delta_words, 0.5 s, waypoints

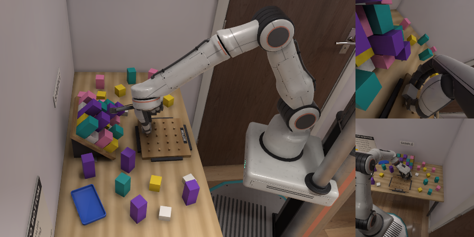R -20 847 916, 19 98 5, -16 -2 99, 36, tips 21 37 176, 34 94 177, 9 95 177, -15 61 79, -31 60 72. Base. Camera 892, 8 66 75, 99 -12 0

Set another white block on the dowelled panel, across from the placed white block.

R right 2 up 22 near 2 open 10t500496501i500505501m500504501r502495507l500496508 B500500500
